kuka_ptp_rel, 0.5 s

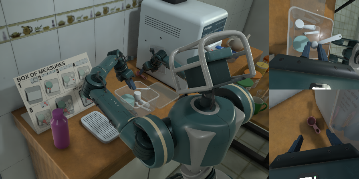R joints 64 23 -44 59 -142 73 21, 715 -248 81, 57 0 -82, 0 -100 0, 80. L joints 104 14 -106 65 -46 76 -39, 515 -9 162, -22 -41 -88, -96 -7 27, 25. Torso joints 325. Base. Camera -400 607 956, 66 -46 -59, -53 -85 6

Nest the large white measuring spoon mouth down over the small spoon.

R: PTP_REL {A1 0.08, A2 -0.05, A3 -0.01, A4 -0.12, A5 0.04, A6 0.09, A7 -0.05}
L: PTP_REL {A1 4.30, A2 -5.67, A3 -5.92, A4 1.70, A5 -8.88, A6 -3.87, A7 -3.30}
L: GRIP(15.5)
